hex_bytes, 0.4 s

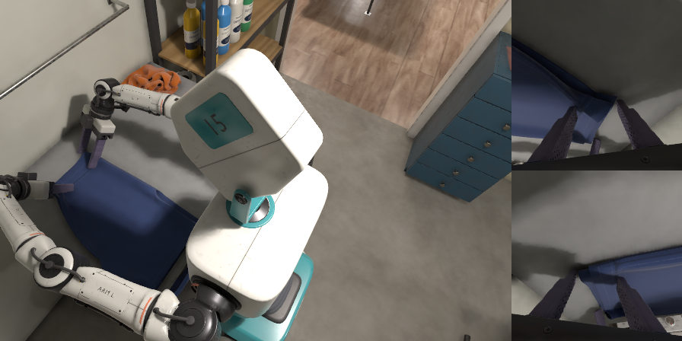R -448 1009 675, -35 83 -43, 64 -12 -76, 70. L -507 1008 555, 14 83 54, -99 11 9, 69. Base. Camera 1201, 10 83 55, 99 -12 0

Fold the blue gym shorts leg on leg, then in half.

80280C80980B8018017F080780781581B8007F6827800800800
